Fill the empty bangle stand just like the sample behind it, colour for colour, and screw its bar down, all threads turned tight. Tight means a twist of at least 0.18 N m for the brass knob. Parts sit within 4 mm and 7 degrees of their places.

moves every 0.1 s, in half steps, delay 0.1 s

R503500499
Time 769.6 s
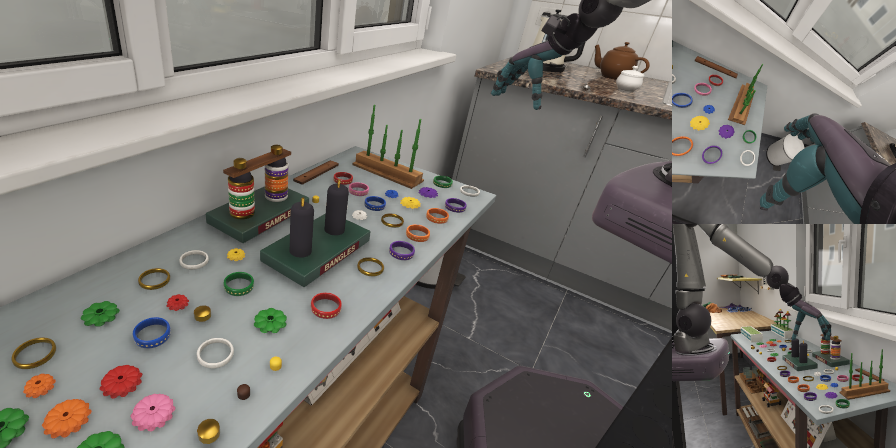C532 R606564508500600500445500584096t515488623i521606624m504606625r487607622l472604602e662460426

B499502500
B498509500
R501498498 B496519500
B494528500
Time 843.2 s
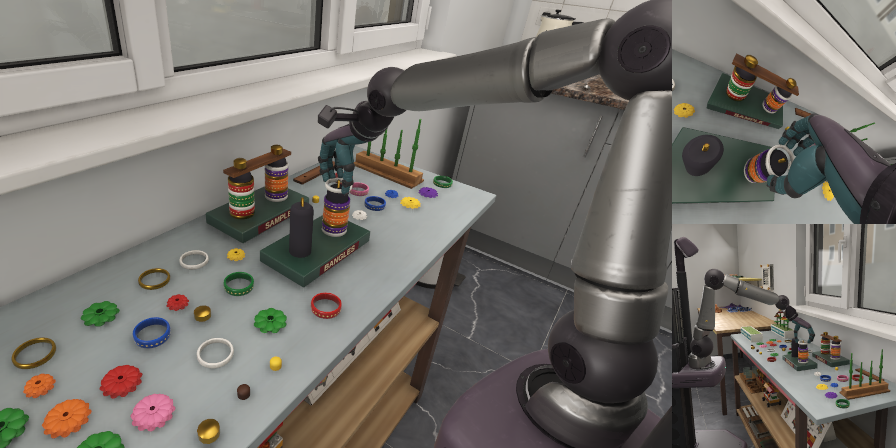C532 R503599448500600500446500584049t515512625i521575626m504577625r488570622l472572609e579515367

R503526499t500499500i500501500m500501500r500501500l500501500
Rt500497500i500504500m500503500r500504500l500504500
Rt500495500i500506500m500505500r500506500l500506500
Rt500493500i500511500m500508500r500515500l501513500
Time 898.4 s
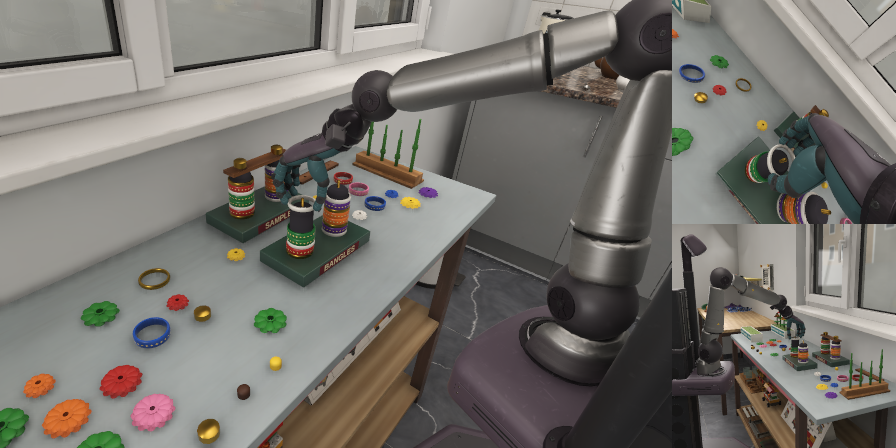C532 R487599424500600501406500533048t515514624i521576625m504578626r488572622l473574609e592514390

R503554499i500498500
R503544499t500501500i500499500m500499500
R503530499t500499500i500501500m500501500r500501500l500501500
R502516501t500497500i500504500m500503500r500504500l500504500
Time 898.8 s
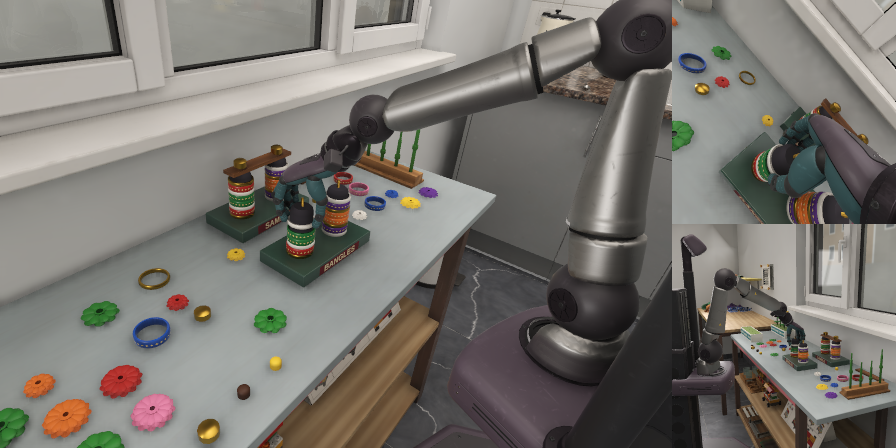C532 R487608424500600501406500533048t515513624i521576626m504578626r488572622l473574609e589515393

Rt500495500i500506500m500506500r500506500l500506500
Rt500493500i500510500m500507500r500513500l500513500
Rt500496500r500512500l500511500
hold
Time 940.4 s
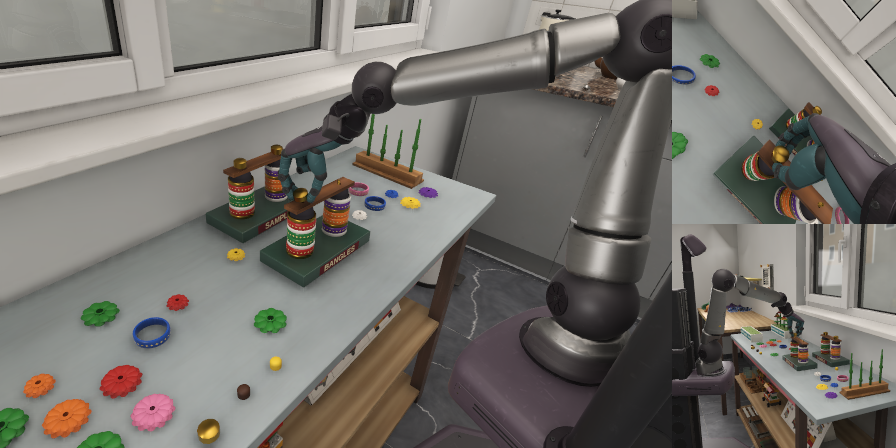C532 R488595426501600500411501546018t515530624i523565625m506563623r490543556l478542551e595516397

R504500501501608503500e453498476
R504502501502616501500
R504502501502626501500
R502502501502634501500
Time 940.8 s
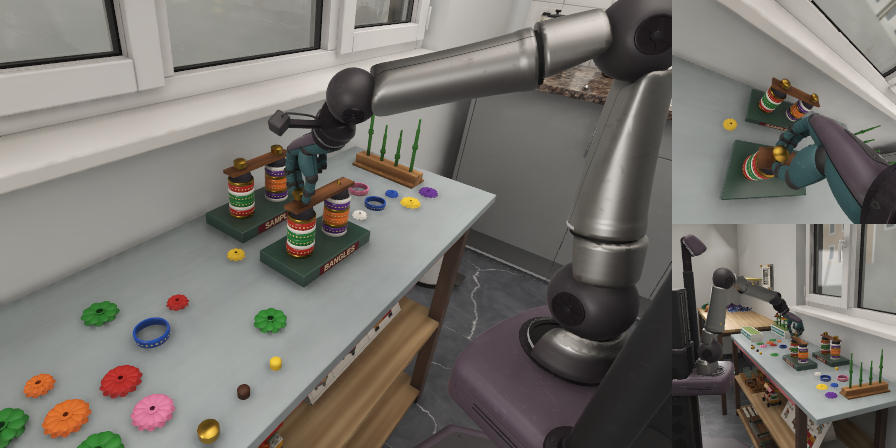C532 R488595426500600499457501590018t516531624i524565626m506563624r490543556l478542551e587514389

R503502499502638501500
R503502499503640499500
R504502499501640498500t500517495m500496499e377562535
R505502497501618498500t500508498i499495498m500498499
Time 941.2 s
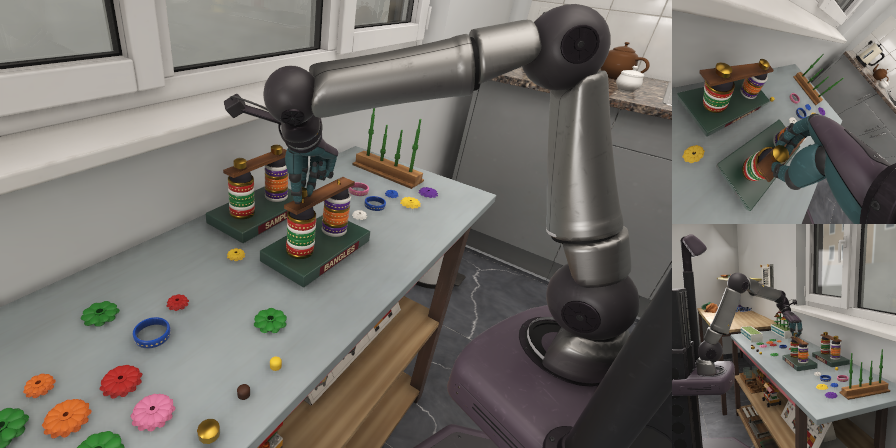C532 R487595426499600500536501593018t516531624i524565626m506562624r490543556l478542551e569520395

R505502497501582498500t500499500i500501500m500500499
R505502497501546498500t500498500i500503500m500502500
Rt500496500i500504500m500504500
Rt499493500i500506500m500508501r500499502l500499502
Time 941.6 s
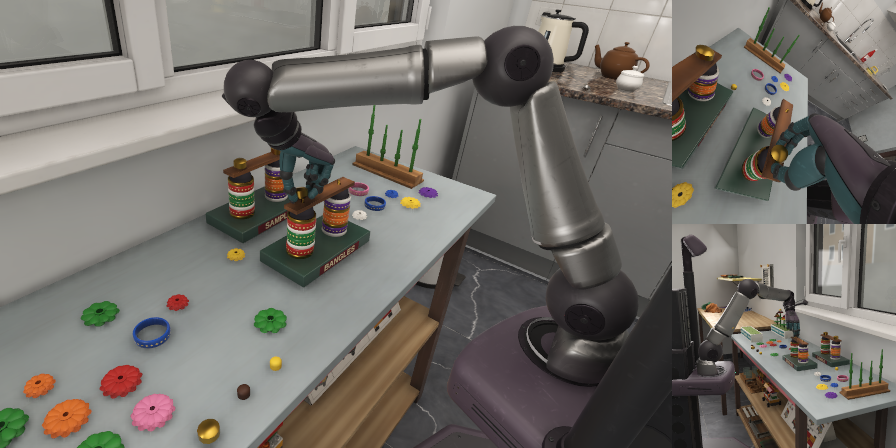C532 R488595426499600501574500567022t516528624i524568626m506564623r490543556l478542551e556528398

Rm500507501r500499504l500499503
Ri500503500m500505501r500497505l501498506
Rr500499506l500499504
Ri500499500l500500503
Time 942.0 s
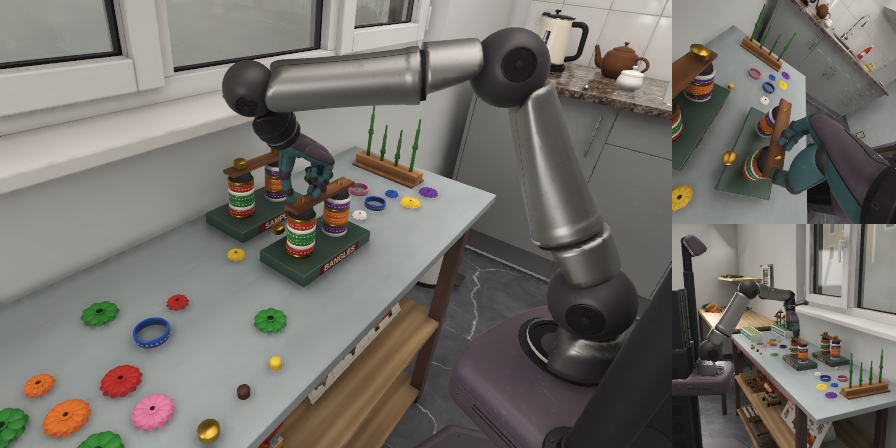C532 R488595426500600501575500566035t515522624i524573626m506571625r490541560l479540555e556528398

Rr500500504l500500502
hold
hold
Rr500500501l500500501
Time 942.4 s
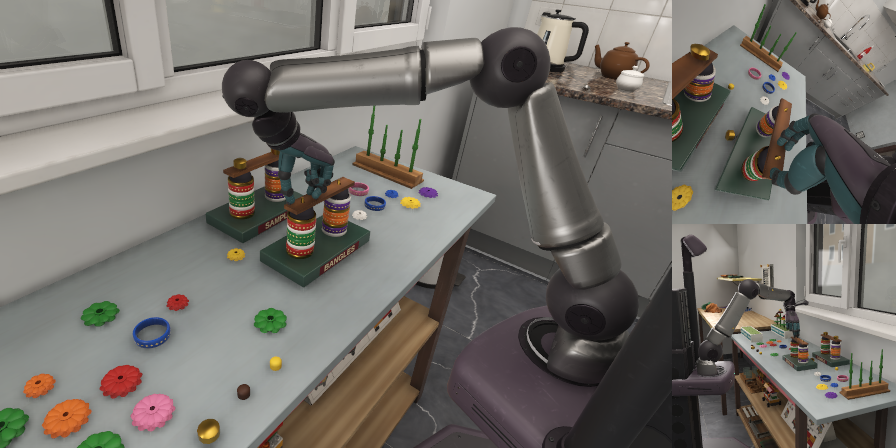C532 R488595426500600501575500566035t515522624i524572626m506572625r490540565l478540558e556528398

hold
hold
R503486499l501499501
R503474499
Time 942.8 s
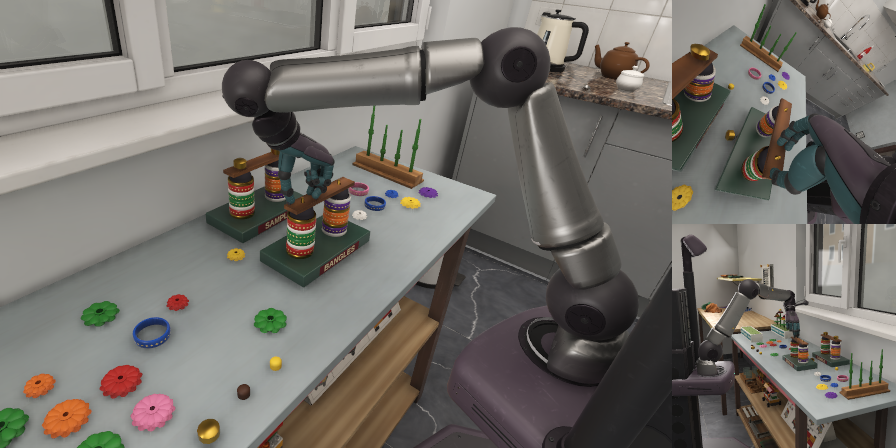C532 R488595426500600501575500566035t515522624i524572626m506572625r490540566l478540559e556528398

R503464499
R503464499
R503472499
hold
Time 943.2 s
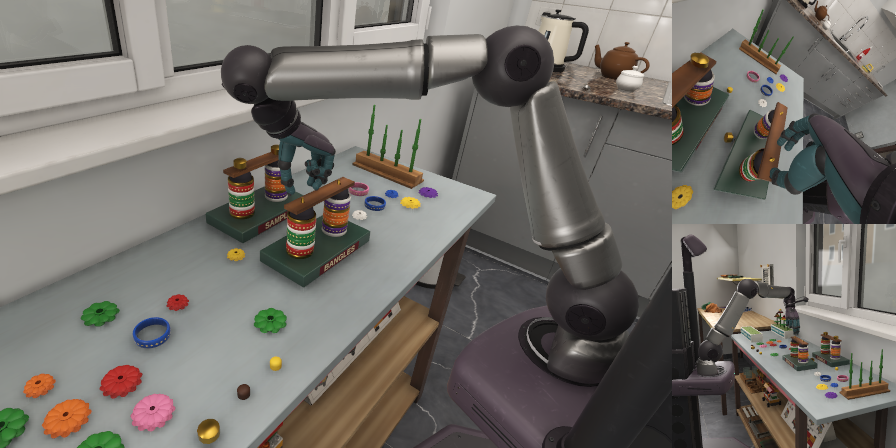C532 R488590426500600500575500566035t515522624i524572626m506572625r490540566l479539559e556527398

hold
hold
hold
Rt500499500i500502500
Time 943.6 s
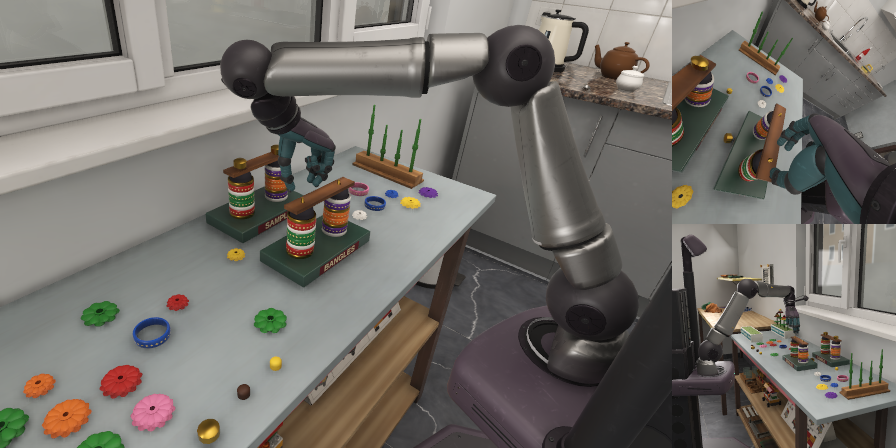C532 R488588426500600500575500566035t515522624i524572626m506572625r490540566l479539559e556527397

Rt499492502i498510502m499492496
Rt499480502i496521502m499476478
Rt500474500i494528499m499474462
Rt500475497i493523496m498482459
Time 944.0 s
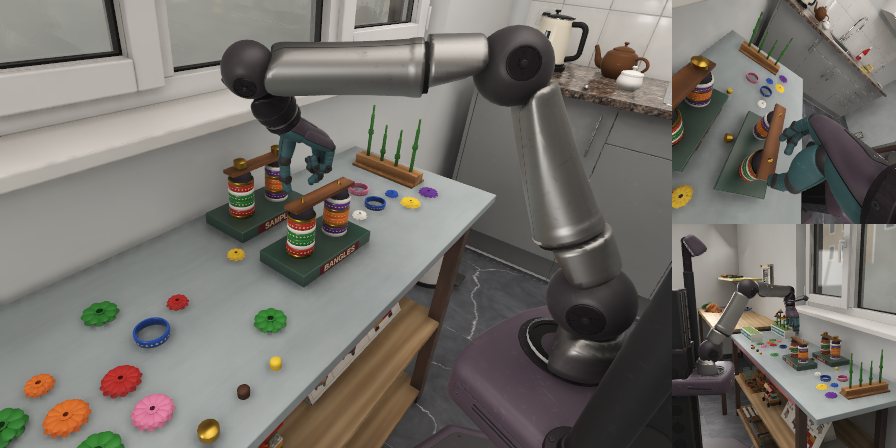C532 R488588426500600501575500566047t514509626i522587628m507555612r490540566l479539559e556527397

Rm499493475
Ri498506498m501500488
Ri499502499m501500494
hold
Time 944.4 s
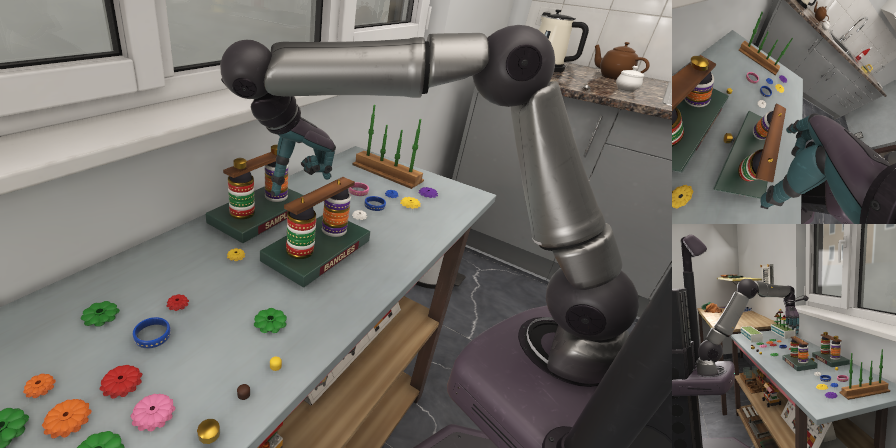C532 R488588426500600501575500566071t515489623i516605624m505544578r490540566l479539559e556527397

R501498504498498499500t500501500i499499500
R499498515497494497500
R495498528496488494500t501507502i500497501
R491498541494482494500t501503501i500499500
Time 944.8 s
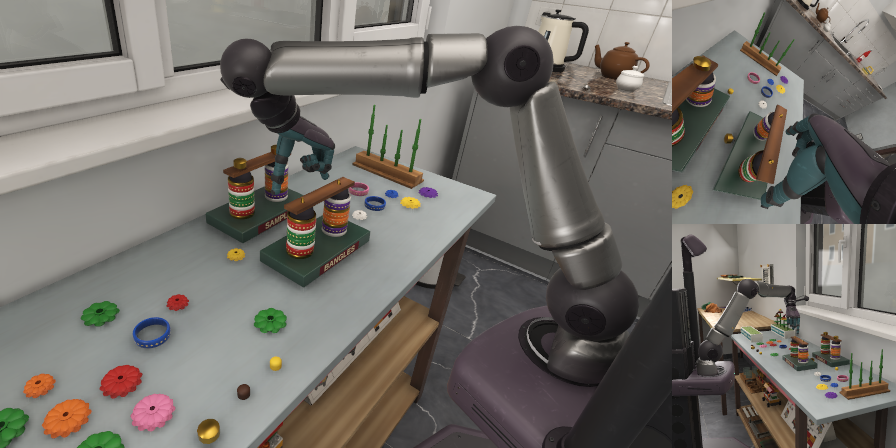C532 R487588427501600499574500567067t515490623i515601625m506544574r490540566l479539559e556528398

R485498550491478491500t500507501i500497500
R482500559489474488500i500498500e479526531
R484504562490472486500t500505500i500494499e476530534
R484510562490472486500t500504500
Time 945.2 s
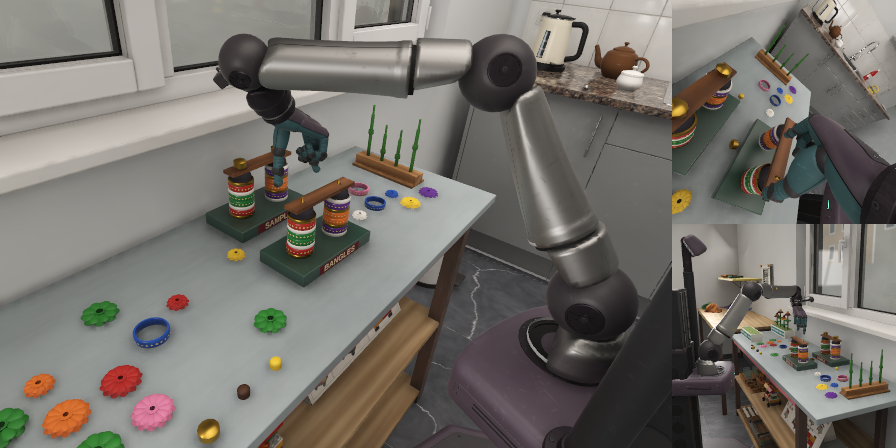C532 R485588436507600494564500577056t515497625i515594627m506544574r490540566l479539559e553531401

R485518558492472487500t500509500i500496498
R484528554493474489500t500504500i500500499
R487538544495478490500t500509500i500496500
R491546535494482492500t500503500i500494500
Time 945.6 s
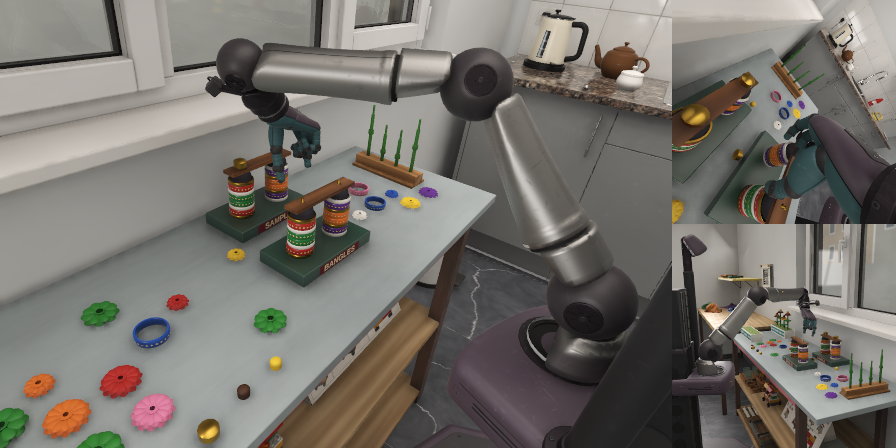C532 R482592446517598491551500586048t515504625i515590625m506544574r490540566l479539559e549536406

R494552523496488494500t500503500
R497556514497492497500t500503500i500495500
R501558504499496497500i500495500
R502558501501496498500
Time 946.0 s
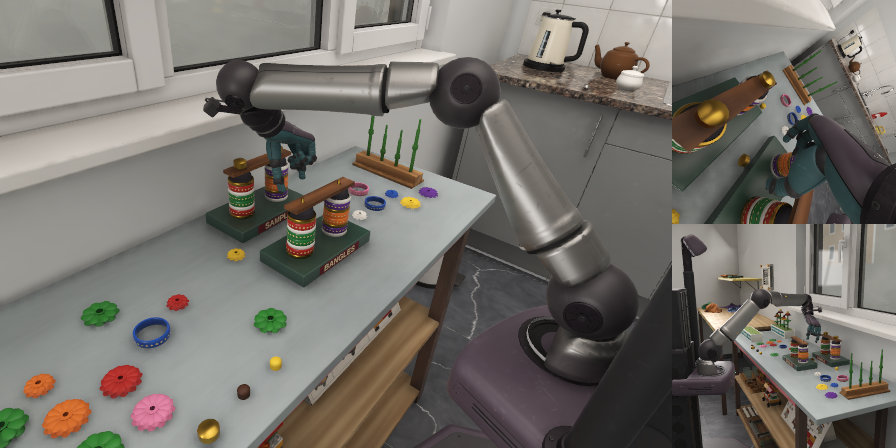C532 R481601450521597489544500590040t515509625i515583625m506544574r490540566l479539559e546540409

R502558501t500503500i500496500
R502558501501498498500t500503500e491520514
R502558501t500503500i500496500
R502556501498498499500t500503500
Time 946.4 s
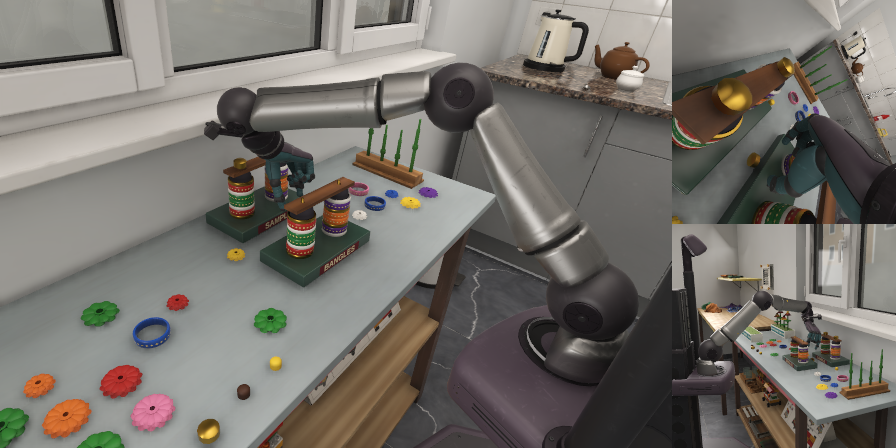C532 R481612450523597490543499590034t515512625i515579625m506544574r490540566l479539559e545542411

R503550499t500504500i500497500
R503540499t500504500
R503528499t500500499i499500500
Rt500505499i500494499m500500499
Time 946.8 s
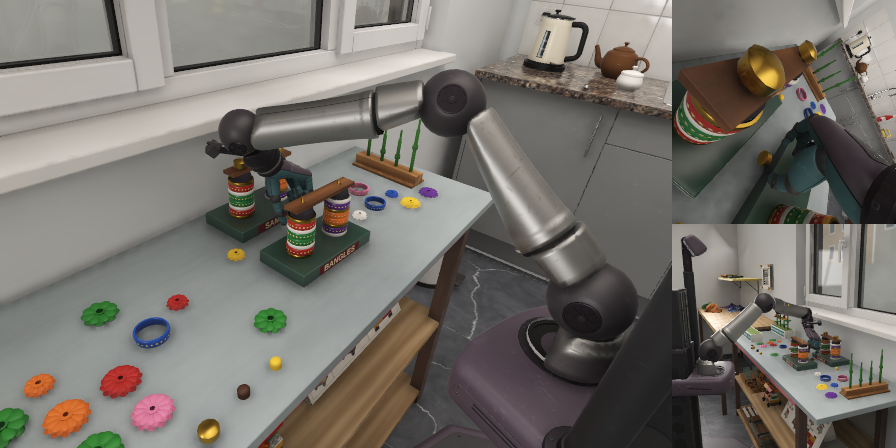C532 R481620450523597489542500591028t515516625i515576625m506544574r490540566l479539559e544545413

Rt500501500i500499500m501500500
Rt500506500i500495500m500500499r500500499l500500499
R502498501t500500501i500503500m500500501r499500500l500500501
Ri500502500l500500501
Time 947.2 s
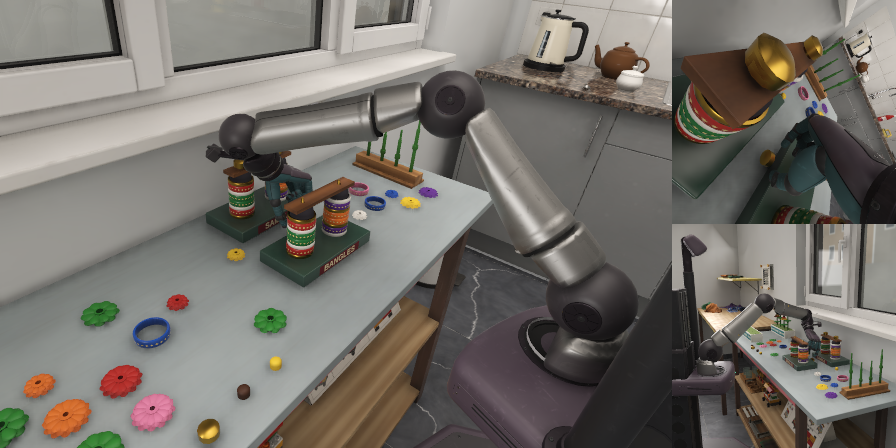C532 R481622450523597489542500591023t515520624i515572625m506544573r490540565l479539559e543545413

R502500501501498498500t500498500r500500501l500500501
R502506501499496496500
R501514498497492491500
R500526500494488487500
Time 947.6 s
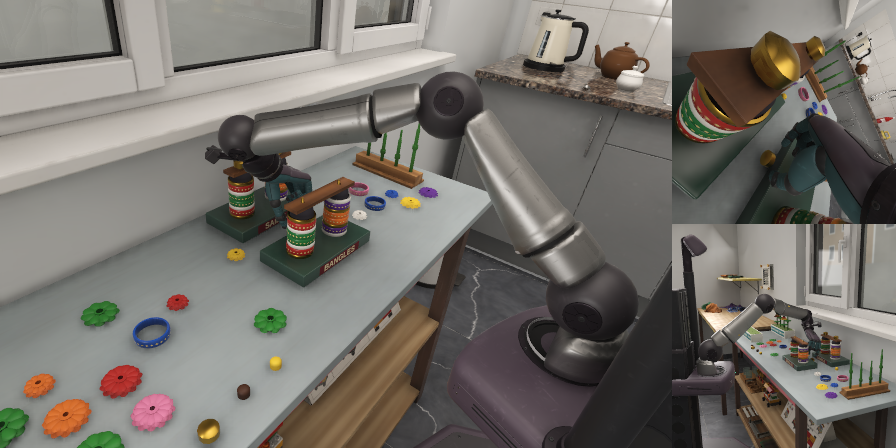C532 R481622450525596489541500591026t515518624i515575625m506544574r490540566l479539560e543546413

R498538499492486485500t500507500i500495500
R500540500496490488500t500513500i500489500
R501532498498494493500i500489500
R503518499t500502500i500498500l500500499
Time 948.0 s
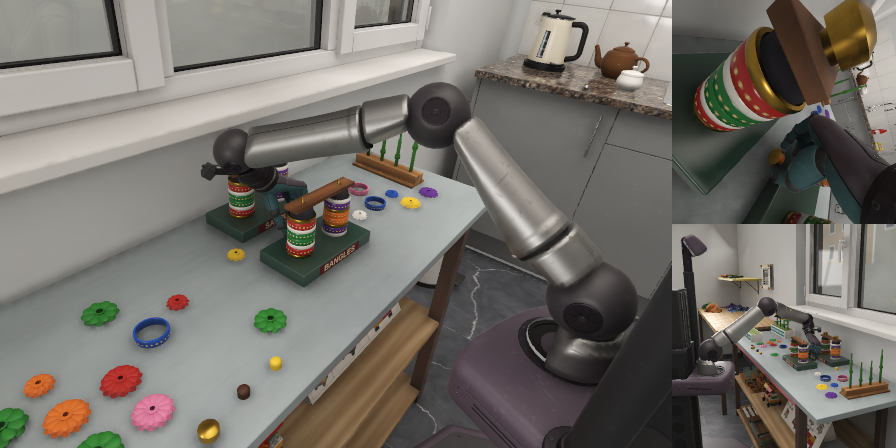C532 R481628450533594488535500594014t515526624i515568625m506544574r490540566l479539560e540550413

Rt501505498i501495498m500500498r500500498l500500498
Rt501509497i501491497m500500497r500500497l501500497
Rr500500497
Rm500500497r500500497l501501497
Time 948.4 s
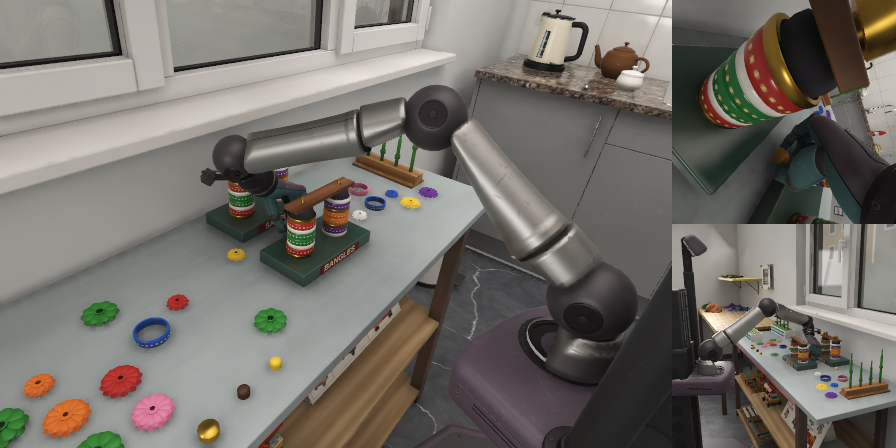C532 R481630450534593488534500594011t515529624i515566625m506544572r490540564l479539558e539551414

Rm500500497r500500497
Rm500500497r500500497l500500498
Rm500500497r500500497l500500498
R502490501
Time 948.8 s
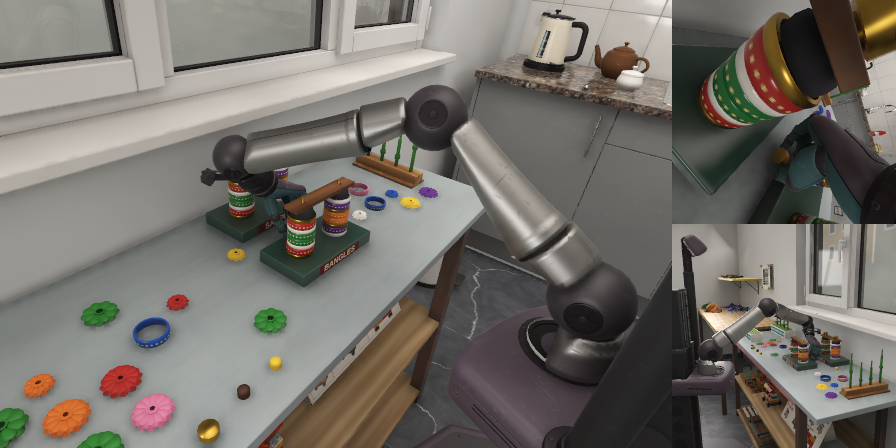C532 R481630450534593488534500594011t515529624i515566625m506544569r490540561l479540555e539551414

R502476501m500500497r500501497l500501498
R496458494e503492497
R489442484501500503500m500500497l500501498e503488491
R474444464503500505500m500500497r499501498
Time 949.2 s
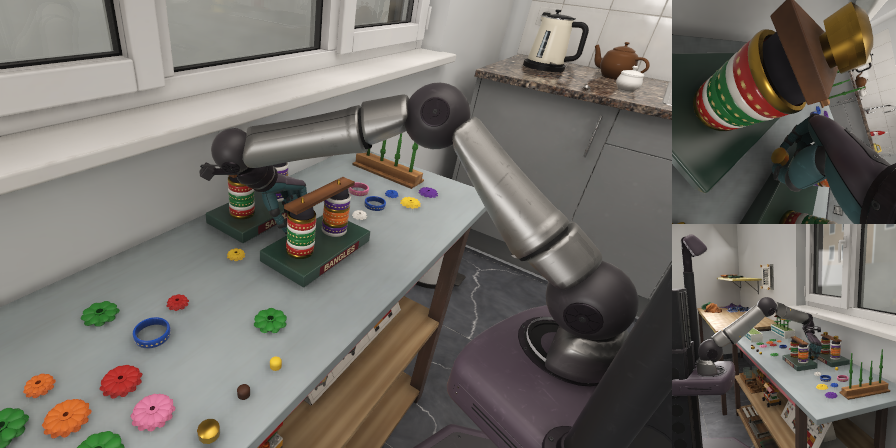C532 R480626450534593488534500594011t515529624i515566625m507544566r490541558l479541553e539550413

R461460439503500509500
R450478416504498512500
R445488406504498514500m500501499r500502499l500501499
R442490403504498514500
